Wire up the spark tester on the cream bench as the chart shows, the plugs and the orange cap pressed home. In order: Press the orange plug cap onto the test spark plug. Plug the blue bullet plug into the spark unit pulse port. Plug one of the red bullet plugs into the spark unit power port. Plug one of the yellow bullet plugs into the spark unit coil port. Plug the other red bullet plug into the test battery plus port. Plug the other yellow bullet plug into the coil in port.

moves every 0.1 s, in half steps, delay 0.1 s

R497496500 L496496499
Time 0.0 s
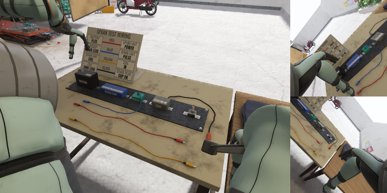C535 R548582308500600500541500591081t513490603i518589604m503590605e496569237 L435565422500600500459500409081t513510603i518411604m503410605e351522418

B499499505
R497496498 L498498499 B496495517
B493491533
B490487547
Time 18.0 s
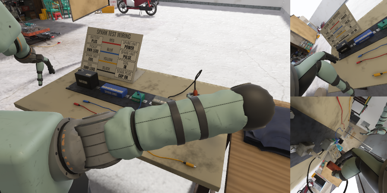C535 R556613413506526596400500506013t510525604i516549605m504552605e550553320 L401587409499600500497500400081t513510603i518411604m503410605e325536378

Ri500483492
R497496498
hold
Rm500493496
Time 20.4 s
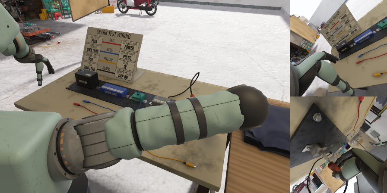C535 R556619414510518598403522506013t510525604i517550605m503551604e550555321 L401587409499600500497500400081t513510603i518411604m503410605e325536378

R502498491503500502500t504514496i500490496
R502500491508500506500
R500502493512500507500e499510517
R501504496510500507500
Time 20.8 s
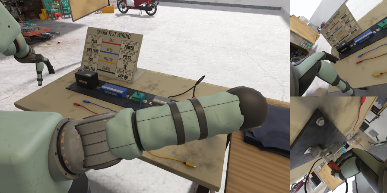C535 R556620413509513599402518507014t512524605i518551605m503551604e551556323 L401587409499600500497500400081t513510603i518411604m503410605e325536378

R498504499507500508500
R500504497
hold
hold
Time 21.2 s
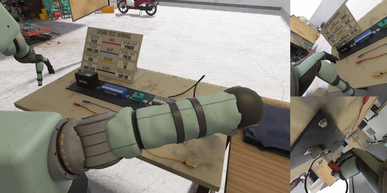C535 R556620413509509599401514507014t511524605i518550605m503551604e551558324 L401587409499600500497500400081t513510603i518411604m503410605e325536378

hold
R500494497
R500484497
R500476497
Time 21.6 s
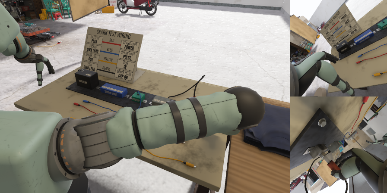C535 R556620413509510599401514507014t513524605i518550605m503551604e551557324 L401587409499600500497500400081t513510603i518411604m503410605e325536378

R498472496500500500500t502510497i499492497m500498499
R495480496
R497490498t501511497
Rm500499500
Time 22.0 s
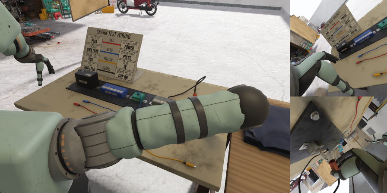C535 R556616413509510599401514507013t514524604i518551605m503550604e550555321 L401587409499600500497500400081t513510603i518411604m503410605e325536378

Rt499506499i500494499m500501501
Rt500505499i500494498
hold
hold
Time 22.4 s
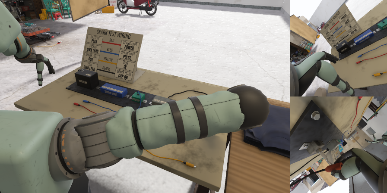C535 R556616413509510599401514507013t512524604i518551605m503550604e550555322 L401587409499600500497500400081t513510603i518411604m503410605e325536378

hold
hold
hold
hold
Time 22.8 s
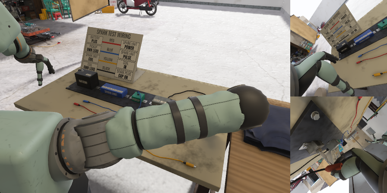C535 R556616413509510599401514507014t512524605i518551605m503550604e550555322 L401587409499600500497500400081t513510603i518411604m503410605e325536378

hold
hold
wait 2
Rt502507498i500493498m500499500
hold
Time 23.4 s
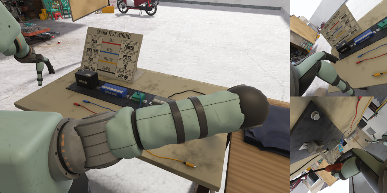C535 R556616413509510599401514507013t512524605i518551605m503550604e550555322 L401587409499600500497500400081t513510603i518411604m503410605e325536378

hold
hold
hold
hold
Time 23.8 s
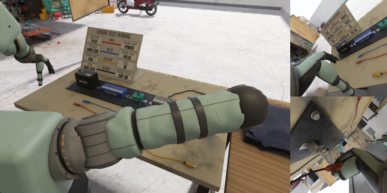C535 R556616413509510599401514507012t512525604i519550605m503549604e550555322 L401587409499600500497500400081t513510603i518411604m503410605e325536378

hold
hold
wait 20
R500478490488502503500
R503462480474504508500
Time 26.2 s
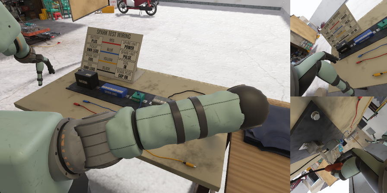C535 R556616413509512599401514507012t513525604i519550605m503549604e550555322 L401587409499600500497500400081t513510603i518411604m503410605e325536378

R504466475468506508500t503506499
R505476474465506509500t503508498i499491497
R505484474465506509500t503507499i499492498
R506492476465506509500t502510498i499491497m500499500
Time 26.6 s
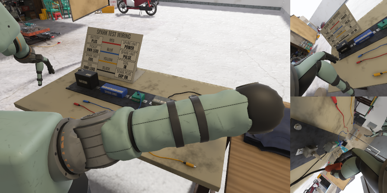C535 R558611406512540591401509510013t514524604i519551605m503549604e549548312 L401587409499600500497500400081t513510603i518411604m503410605e325536378

R504496478467506510500t501508498i499492497
R506496476466508512500t501507498m501500500
R506496476464506510500m500501500
R506498476465506509500i499493498
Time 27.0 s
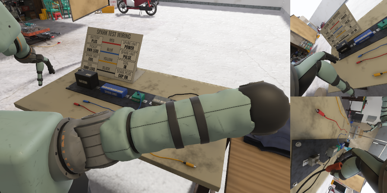C535 R560611402513560579401504513013t514524605i519550605m504549604e548546310 L401587409499600500497500400081t513510603i518411604m503410605e325536378

R506498476465506509500t502509498i499492498
R506498476465506509500t501508498i499493498
R506498476465508509500t501509498i499491497m500499500
R506500476464508510500t501507499i499492498
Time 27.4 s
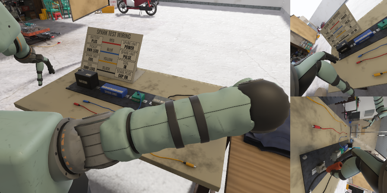C535 R561612396511580559401501517013t513524604i518551606m503550604e548545310 L401587409499600500497500400081t513510603i518411604m503410605e325536378

R506500479466506512500
R506502479465506509500i499493497
R506504476465506509500t502508498m500501500
R506506476465506509500t502510498i499492497
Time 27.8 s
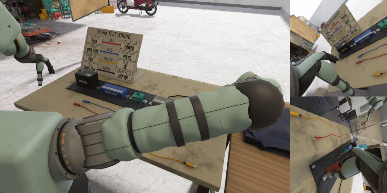C535 R563614391507593535403499522013t513524605i518550606m503549604e549547314 L401587409499600500497500400081t513510603i518411604m503410605e325536378

R506512479465508509500t502509498
R506516479465508509500t501510497m500499499
R507522478465506509500t501508498
R507528478465506509500
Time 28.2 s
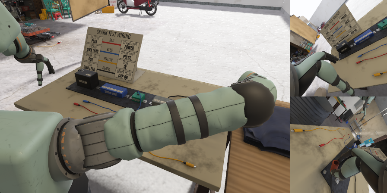C535 R565618385501600509404498528012t513525605i518551606m503549604e550551319 L401587409499600500497500400081t513510603i518411604m503410605e325536378

R504532478465506509500t501507498
R504534478465506509500m500500501
R505532481471506508500
R504524485478504506500t501510497i500491497
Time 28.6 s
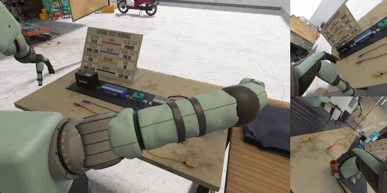C535 R566626380493598483406499533013t513524605i518550606m503549604e550558327 L401587409499600500497500400081t513510603i518411604m503410605e325536378

R500512490487502500500t502512497m500498499
hold
hold
R498496499500500500500i499491496
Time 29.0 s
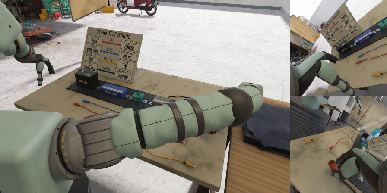C535 R567629378491597476406500535013t513524605i518550606m503549604e550562331 L401587409499600500497500400081t513510603i518411604m503410605e325536378

R498496499
hold
R497498498
R498512496
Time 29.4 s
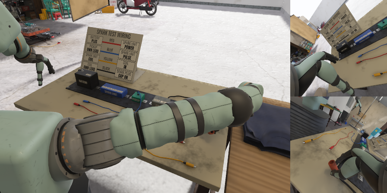C535 R567629378491597475406500535013t513524605i518550605m503549604e550562331 L401587409499600500497500400081t513510603i518411604m503410605e325536378

R498524496e499514517
R498530499e495516516
R497530500e497518518
R497524498e499518514
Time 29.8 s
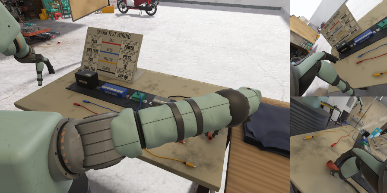C535 R567635378491597475406500535013t514524605i518549605m503550604e550565333 L401587409499600500497500400081t513510603i518411604m503410605e325536378

R497514498t500509497i499496499
R500514497t498503499i500499501m501499500
Rm501500500
hold
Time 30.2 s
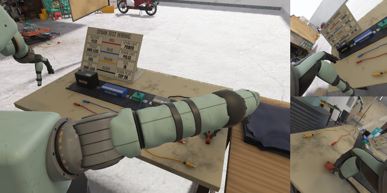C535 R567636378491597476406500535007t515529603i518546604m503549604e549566335 L400587408500600500497500400081t513510603i518411604m503410605e325536378

hold
R501500498t498504499
hold
hold
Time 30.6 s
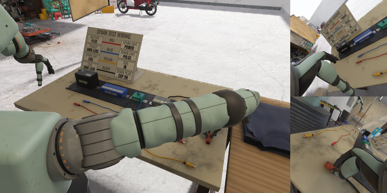C535 R567636379491597475406500535007t515529603i518546605m504550604e549566335 L401587409499600500497500400081t513510603i518411604m503410605e326536378

hold
R498496499
hold
hold
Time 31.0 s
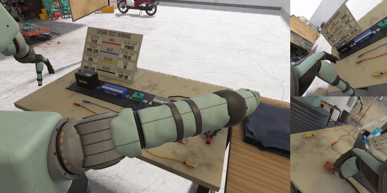C535 R567636379491597475406500535006t514529603i518546605m504550604e549566335 L401587409499600500497500400081t513510603i518411604m503410605e325536378

Rm500498500
Rt499503500
R497496498
Rt500504499i499498499
Rt500505499i499497499m500497499
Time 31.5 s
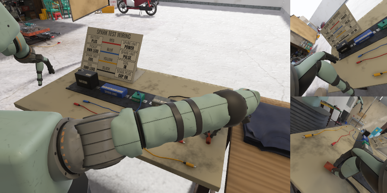C535 R567636379491597475406500535006t514529604i518546605m504550605e549566335 L401587409499600500497500400081t513510603i518411604m503410605e325536378

hold
Rt500504499
Rt500501500i500499500m500499500
Rt500499500i500501500m500501500
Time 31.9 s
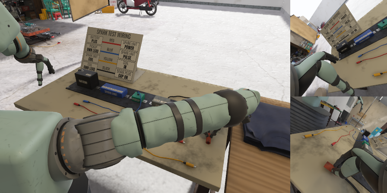C535 R567636379491597475406500535005t514529604i517545604m504549605e549566334 L401587409499600500497500400081t513510603i518411604m503410605e325536378

Ri500502500m500502500
Rt500498500i500503500m500503500
Rt500498500i500503500m500503500
Rt500495500i500506500m500505500
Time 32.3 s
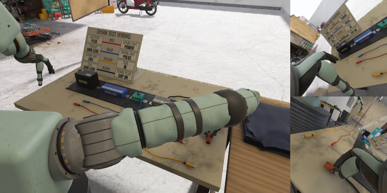C535 R567636379491597475406500535008t515528604i517546604m504551605e549566334 L401587409499600500497500400081t513510603i518411604m503410605e325536378

Rt499488500i500514501m500510500
Rt498484500i500514501m500510500
Rt499490500
Rt499497500i500505500
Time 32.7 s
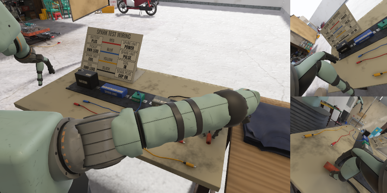C535 R567636379491597475406500535029t514518604i517558605m504560605e549566334 L401587409499600500497500400081t513510603i518411604m503410605e325536378

hold
hold
hold
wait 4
R499514494
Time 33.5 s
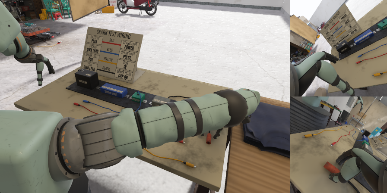C535 R567636379491597475406500535036t513515604i517563605m504563605e549566334 L401587409499600500497500400081t513510603i518411604m503410605e325536378

R500528490
R500522490502500501500
R500518493m499501502
R502518494
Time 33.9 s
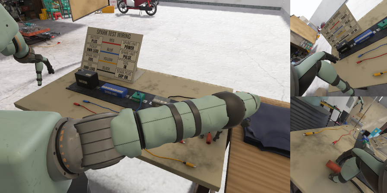C535 R567639378490597477406499535036t512514604i517563605m504563603e549568335 L400587409500600500497500400081t513510603i518411604m503410605e325536378

Rm499502503
hold
Rt501501501
Rt500503501i500497500m499501503
R502512494t500505500i500495500m500498502
R502510494
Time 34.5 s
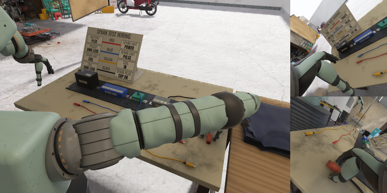C535 R567639378490597477406499535035t512515605i517562605m504562604e549568335 L400587409500600500497500400081t513510603i518411604m503410605e326536378

R502508494t500506500i501495500m500497502
R502508494t500505500i501495500
Rt500504500i500495500m500497501
Rt500505500i500495500m500497501
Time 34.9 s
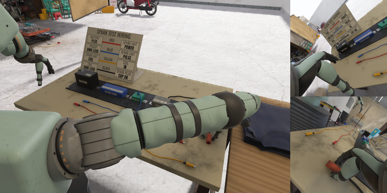C535 R567639378490597477406498535026t513521605i518556605m504562604e549568335 L400587409500600500497500400081t513510603i518411604m503410605e325536378

Rt500505500i500495500m500496501
Ri500495500m500497501
Rt500499500i500499500
Rm500497501
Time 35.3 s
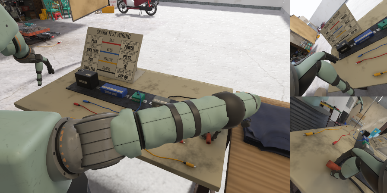C535 R567639378490597477406498535020t512524605i518552606m504561604e549568335 L400587409500600500497500400081t513510603i518411604m503410605e325536378

hold
hold
Rm499497501
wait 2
Rt501509498i499494498m500499500
Rt502523492i499485494m500494499
